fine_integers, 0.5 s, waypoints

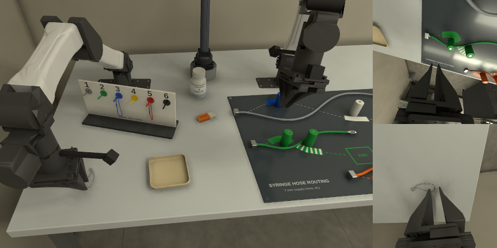R 517 -324 23, -7 -1 -100, 99 11 -7, 20. L 375 173 150, 33 -12 -94, -5 99 -14, 12. Camera 902 -90 566, -74 2 -67, 2 100 1
51684,-32385,2345,-20602,-23092,794,2000,37466,17311,14981,-1078,28026,-1881,1200

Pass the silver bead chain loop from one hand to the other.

51587,-32339,2099,-20609,-23048,827,2000,37455,17311,14970,-1073,28022,-1876,1155
